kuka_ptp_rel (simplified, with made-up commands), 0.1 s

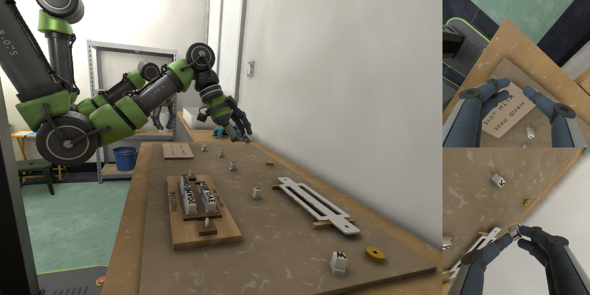R joints -16 14 114 -26 -110 -40, 626 -114 949, 74 19 -64, 33 74 59, 7, tips 0 -13 145, 12 13 147, -12 9 146. L joints 6 -9 138 -17 -92 -158, 407 289 896, 0 -1 -100, 83 56 0, 21, tips 0 20 146, 12 -19 147, -12 -18 147. Torso joints 569. Base. Camera 380 -706 1080, 28 92 -27, 96 -27 7

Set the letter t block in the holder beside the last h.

R: PTP_REL {A1 -0.06, A2 -0.44, A3 0.49, A4 -4.51, A5 0.14, A6 -11.17}
R: GRIP(0.0)
